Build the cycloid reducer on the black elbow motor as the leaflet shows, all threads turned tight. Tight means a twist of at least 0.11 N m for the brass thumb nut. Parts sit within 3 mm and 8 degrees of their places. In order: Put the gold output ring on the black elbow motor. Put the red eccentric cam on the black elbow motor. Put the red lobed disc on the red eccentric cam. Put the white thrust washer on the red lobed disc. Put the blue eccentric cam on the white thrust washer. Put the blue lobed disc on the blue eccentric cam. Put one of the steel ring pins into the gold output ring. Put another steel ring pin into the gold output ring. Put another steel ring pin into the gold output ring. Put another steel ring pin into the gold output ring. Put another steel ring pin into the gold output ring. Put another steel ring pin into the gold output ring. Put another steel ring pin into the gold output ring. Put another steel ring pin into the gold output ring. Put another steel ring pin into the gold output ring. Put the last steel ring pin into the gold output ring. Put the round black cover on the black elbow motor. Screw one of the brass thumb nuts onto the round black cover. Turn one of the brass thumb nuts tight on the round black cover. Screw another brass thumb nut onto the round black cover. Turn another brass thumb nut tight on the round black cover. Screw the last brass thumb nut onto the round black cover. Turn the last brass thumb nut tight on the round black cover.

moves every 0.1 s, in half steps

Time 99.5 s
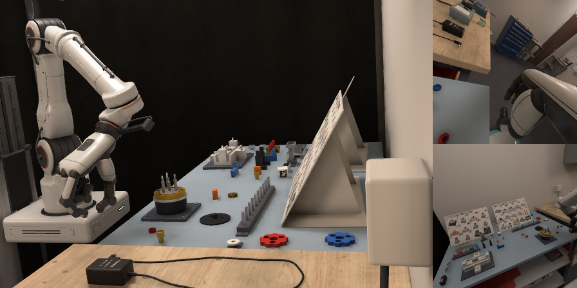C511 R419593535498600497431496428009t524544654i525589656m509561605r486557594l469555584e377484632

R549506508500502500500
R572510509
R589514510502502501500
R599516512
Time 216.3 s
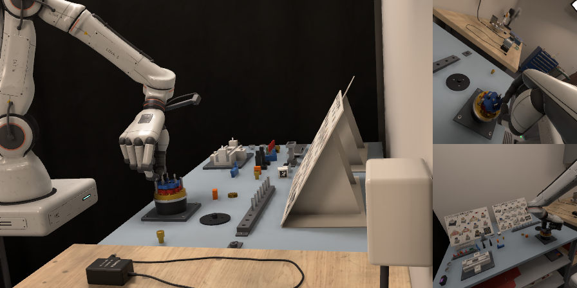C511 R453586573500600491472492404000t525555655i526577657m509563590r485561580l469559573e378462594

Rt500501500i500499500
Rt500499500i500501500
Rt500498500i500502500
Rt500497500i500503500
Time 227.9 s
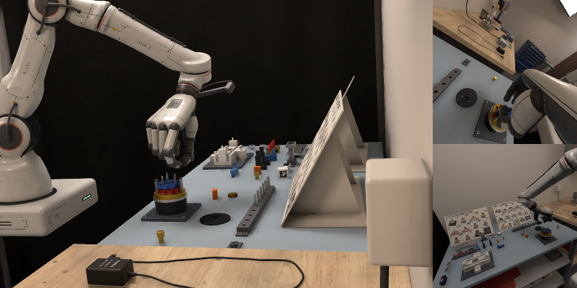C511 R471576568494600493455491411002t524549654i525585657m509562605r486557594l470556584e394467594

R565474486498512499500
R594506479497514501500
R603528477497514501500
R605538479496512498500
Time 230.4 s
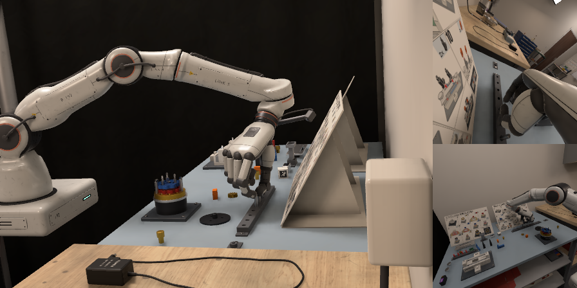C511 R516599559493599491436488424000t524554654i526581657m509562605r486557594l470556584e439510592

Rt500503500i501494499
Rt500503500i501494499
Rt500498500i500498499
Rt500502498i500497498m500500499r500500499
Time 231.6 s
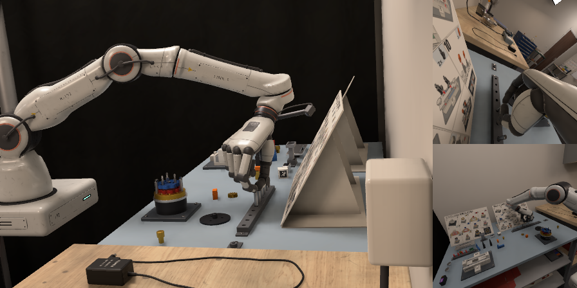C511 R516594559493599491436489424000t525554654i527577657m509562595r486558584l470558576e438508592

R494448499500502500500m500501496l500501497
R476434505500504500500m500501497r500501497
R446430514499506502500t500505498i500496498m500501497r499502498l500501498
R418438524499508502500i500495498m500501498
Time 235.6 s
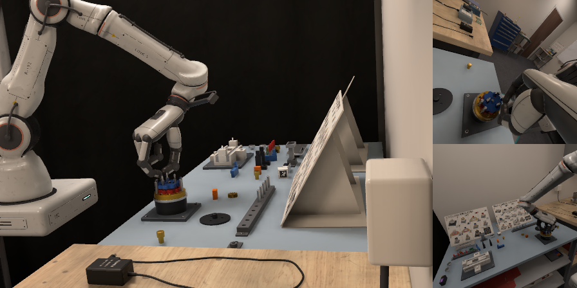C511 R456585578496600495421494439000t524554655i526577657m509564590r486560580l469559572e395467594

R498504499
R499504497
R499502497
hold
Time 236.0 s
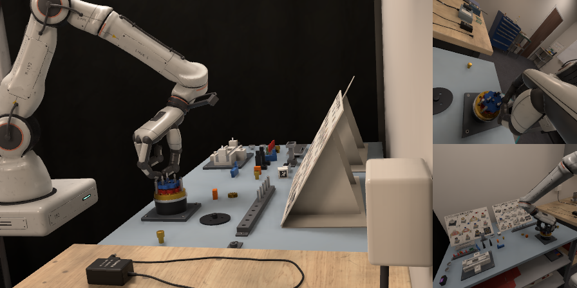C511 R456586578496600495421494439000t524554655i526577657m509564590r486560580l469559572e396468594

hold
Rt500504498i500497499r500500501l500500501
R498498499t500501499i500499499r500500501l500500501
Rt500499500i500501500r500500499l501500500
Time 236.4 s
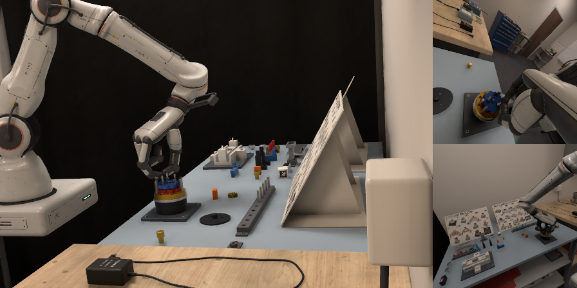C511 R456586578496600495421494439000t524554655i526577657m509564590r486560580l469559573e396468594

Rt500498500r500500499l500500499
R498498499t500497500i500503500
Rt500494500i499507500m500498504r500499502l500499502
Rt500496500m500498510r500497509l501497508
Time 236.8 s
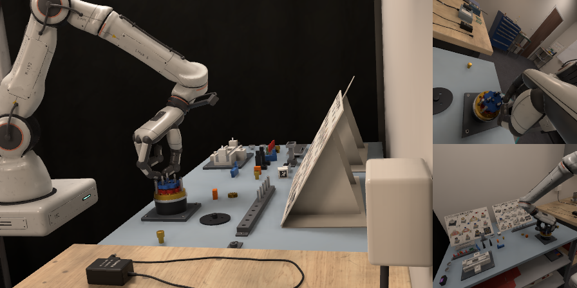C511 R456586578496600495421494439000t524551655i526580657m509563590r486560580l468559573e396468594

Rt500498500m500497511l501498505
Rm500500505r500499505l502497505
Rm500500503r500500503l501498504
Ri499501500m500500503r500500503l501498504
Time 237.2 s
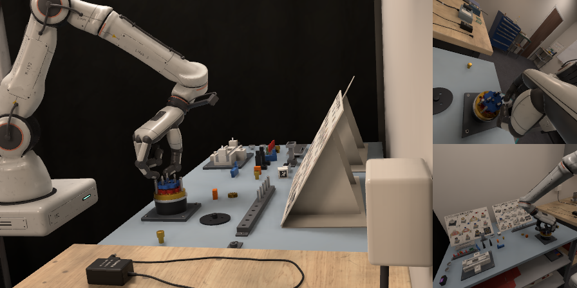C511 R456586578496600495421494439002t524549655i525584657m509561600r486557588l470555580e396468595

R498496499m500500503
R498494499m500500503r500500503l500500502
R498490499i500499500m500501503r500500503l500501502
R498488499
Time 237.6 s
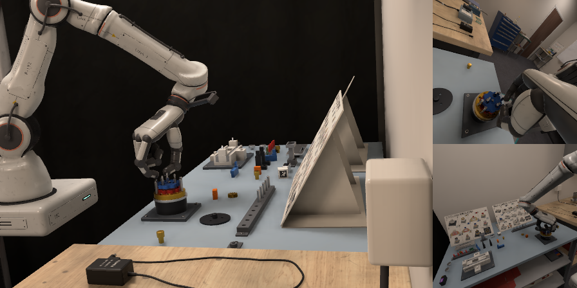C511 R456585578496600495421494439003t524549655i525585657m509561604r486557592l470555583e395467594

R498484499
R498480499
R499466497
R506452496499498502500
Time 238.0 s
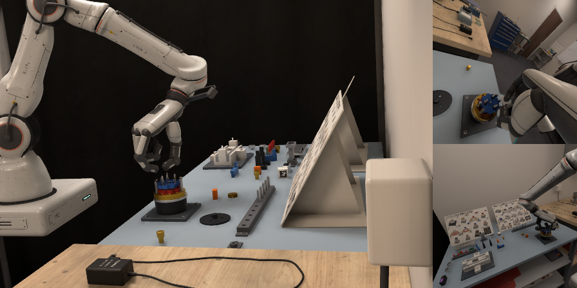C511 R456580578496600495421494439002t524549655i525585657m509561605r486557594l470555584e393466594

R536456492499494502500
R570474489499492502500
R590500484497492503500
R595520482497492503500
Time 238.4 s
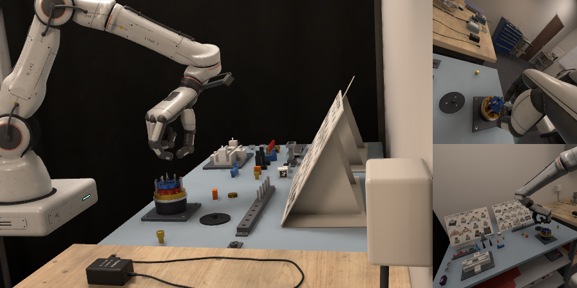C511 R469574575494600494424492435002t524549655i525585657m509561605r486557594l470555584e401470595

R597528483499492502500
R597526481500492500500
R597526481499490497500
R597526483499490497500
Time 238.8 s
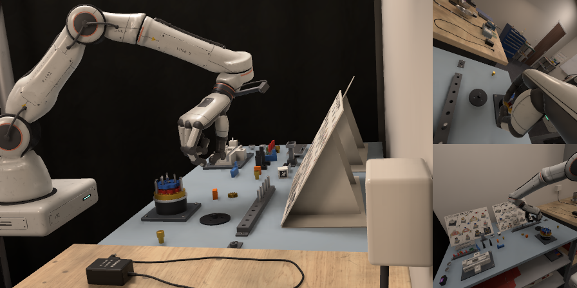C511 R490579571492599493429489431002t524549655i525585657m509561605r486557594l470555584e419483595

R598524483499490497500
R597526483499492497500
R590536482499492497500
R581546484499490497500
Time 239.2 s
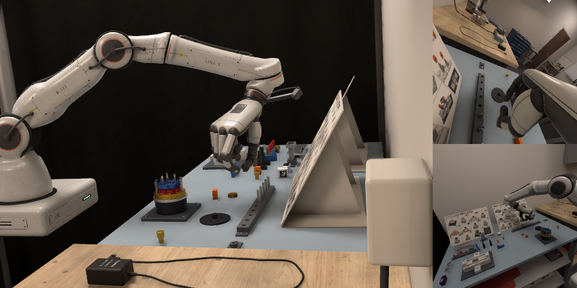C511 R511585568491599492433488427002t524549655i525585657m509561605r486557594l470555584e435502595

R552552490499492497500
R524550495499494497500
R508530497
R503508499500498496500
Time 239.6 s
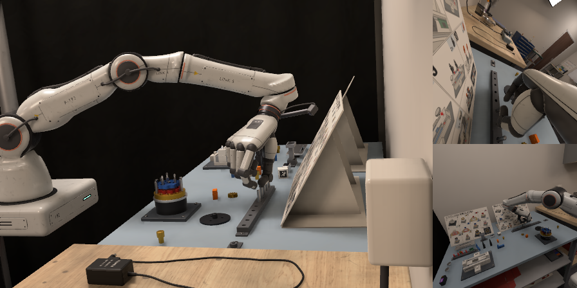C511 R518595567491599491436487425002t524549655i525585657m509561605r486557594l470555584e440514595

hold
hold
R496508498
R496514498
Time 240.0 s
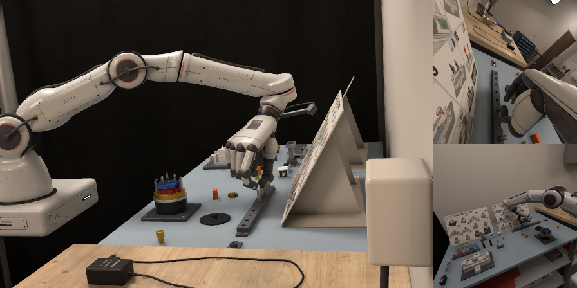C511 R519596567493599491436488424002t524549655i525585657m509561605r486557594l470555584e440513595

R498516499
R498510499
R498504499
hold
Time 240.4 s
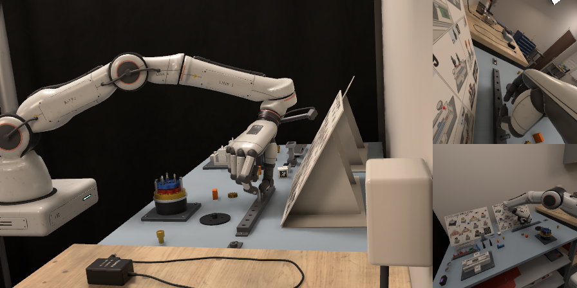C511 R519599567493599491436488424002t524549655i525585657m509561605r486557594l470555584e440514595

hold
Rt500505500i501494500
hold
Ri501494500
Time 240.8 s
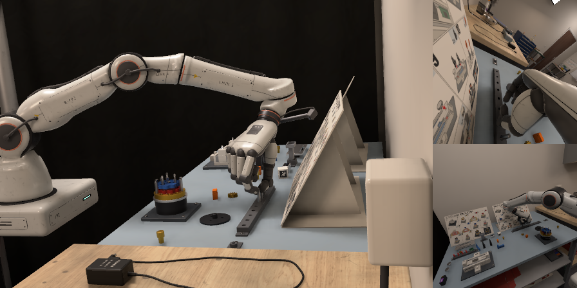C511 R519599567493599491436488424000t524553655i526580657m509561605r486557594l470555584e440514595

Rt500504500i500494500
Ri500494500
Rt500501498i500497498m499500500r500500499
Rt501504497i501495496m500500496r500500496l501501497
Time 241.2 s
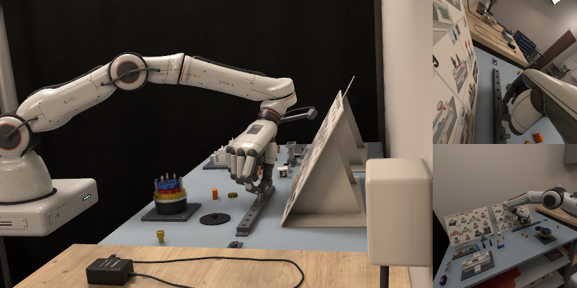C511 R519598567493599491436488424000t524554656i526577658m509561605r486557593l470555584e440514595

R496500498t502508495i502493494m500499495l501501496
R496498498i501494496m500500495r500500496
R496494498t501506498i501495498m500500495r500500496l501501496
R498490499t500504498i500497498m500500495r500500496
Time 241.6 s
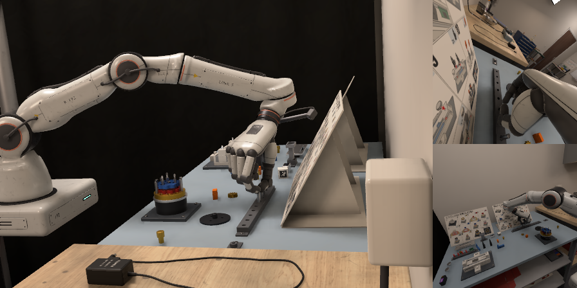C511 R519598567493599491436488424000t524554655i526577657m509561599r486557588l470556580e440514595

R499486497m500500496r500501496l500501497
R497484497m500500496r499501496l500501497
R496480498t501504498m500500496r499501496l500501497
R496468500
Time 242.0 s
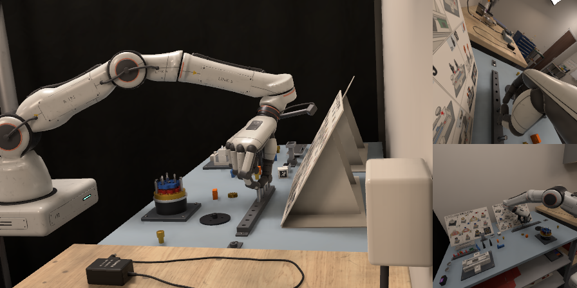C511 R519595567493599491436488424000t524554654i526577656m509561593r486558583l470558576e440513595

R496450500500502500500m500501497r500502498l500501498
R477436497500508500500
R449432493500514500500t501505498i501496498m500502498r500502498
R421440490500518500500i501495498r499502498l500500499
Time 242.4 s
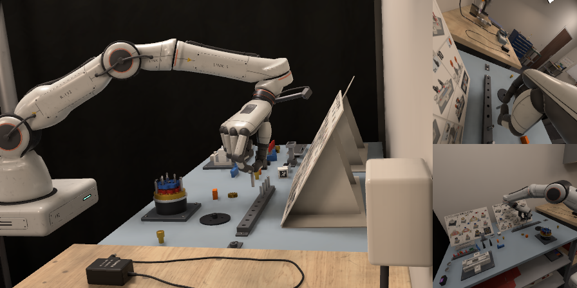C511 R514583566493599491432489428000t524554654i526577656m509563590r486560581l469559574e435504594

R402454491501520503500t501506497i501494497
R394466489501518503500t501507497i501493497l500500499
R391468490499518502500t501508496
R391468490500518504500t501509496i502492496m500501499
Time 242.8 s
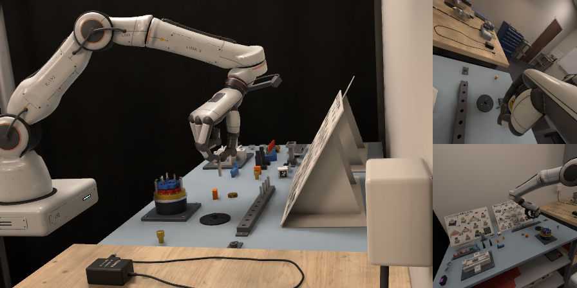C511 R492575565493599492422490438000t525554655i526577657m509563590r485561580l468559573e420484592

R393468491500518504500r500500499
R400488490500520504500i502491496
R410518492500524504500i501491495
R435546494499520506500
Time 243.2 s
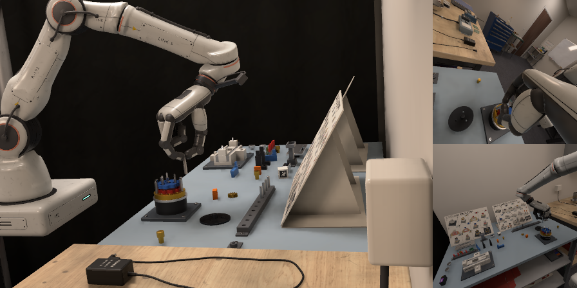C511 R471573563492600494414490449000t525554655i527577657m509564589r485561579l468559572e407473589

R468558497500510504500
R490550498501504503500
R496522498
hold
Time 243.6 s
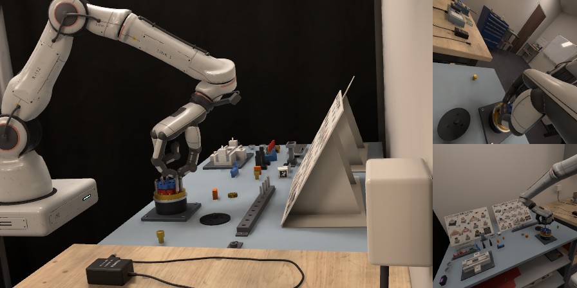C511 R467582563490599494412489454000t525554655i526577657m509564589r485561579l468559572e409475589

Rt501508496i502493496
Rt500506497i501495497
R496502500505500498500t500505498i500496498
R493504501514502493500i500496498m500499501
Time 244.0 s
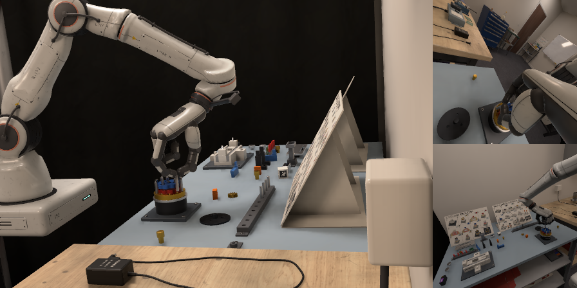C511 R467582563491599496412490453000t524554655i526577657m509564589r485561579l468559572e408475589

R492504503515502491500
R493502501t501506497i501495497
R496502500t501507496i501494496
R497502501t501506497i501495497m500501499
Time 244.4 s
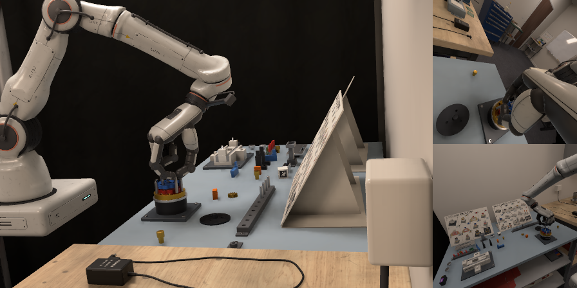C511 R466584564495600502411496454000t524554655i526577657m509563590r485561579l468559572e406473587

R497504501t501504498i501496498
R497504501m499500500
R496504498r500500501
Rt501505498i501495498m500500501
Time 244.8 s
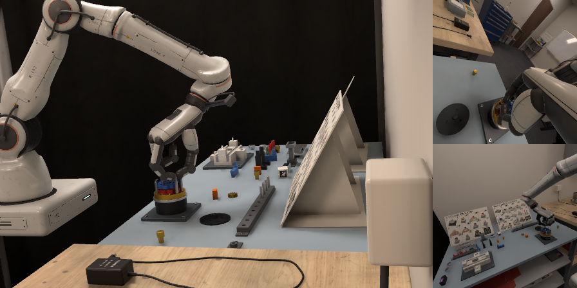C511 R466584564495600502411496454000t524554655i526577657m509564589r486561579l468559572e406473587

Rt501506497i501494497r500501500
Rt501507497i501493497
Rt501508496i501492496m500500499
Rt501509495i501491495r500500499
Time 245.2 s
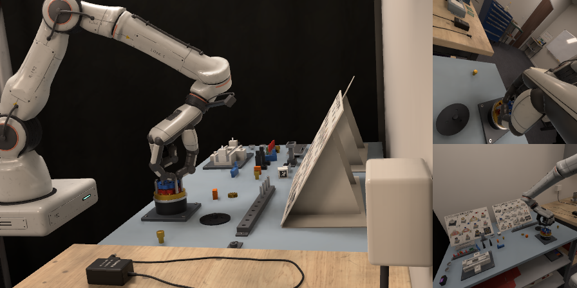C511 R466584564495600502411496454000t524554655i526577657m509564589r486562580l468559572e406473587

R498504499
hold
Rt502509496
hold
